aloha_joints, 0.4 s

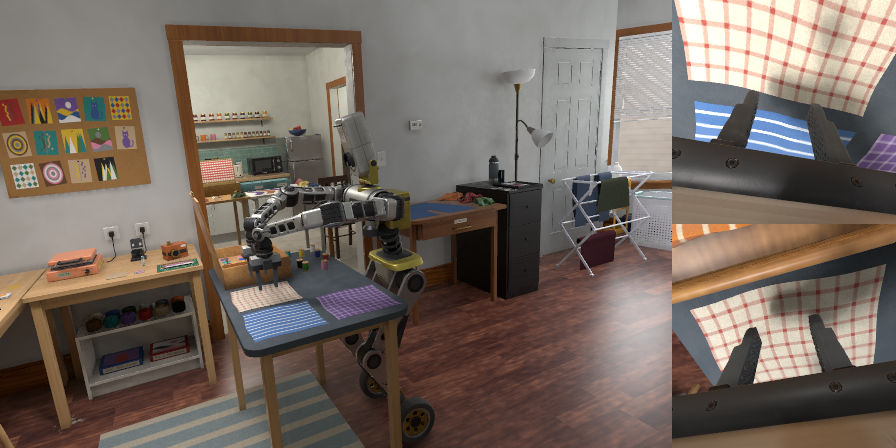R joints 98 6 -116 55 -69 74 -46, 558 -50 873, 0 0 -100, -100 -2 0, 50. L joints 97 20 -111 65 104 -76 -46, 555 130 873, 0 0 -100, -100 -2 0, 50. Torso joints 369. Base. Camera 817 1611 1416, -35 -91 -21, -93 37 -7
[1.685, 0.347, -1.937, 1.141, 1.811, -1.322, -0.807, 0.45, 1.707, 0.097, -2.031, 0.965, -1.199, 1.292, -0.805, 0.45, 0.369, 0.000, 0.000, 0.000]

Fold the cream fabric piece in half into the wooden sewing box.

[1.623, 0.322, -1.979, 1.104, 1.799, -1.246, -0.824, 0.45, 1.631, 0.076, -2.055, 0.924, -1.224, 1.234, -0.808, 0.46, 0.370, 0.000, 0.000, 0.000]
